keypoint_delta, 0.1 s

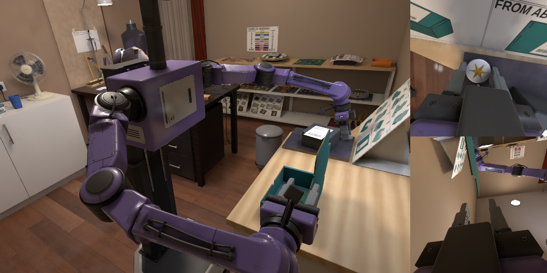R 185 350 426, 55 0 83, -83 4 55, 40. L 617 544 1029, 24 96 -16, -56 0 -83, 48. Base. Camera 573, -3 44 90, 100 7 0

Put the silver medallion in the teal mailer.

R500500500 L500499500509501513491501487 B500500500
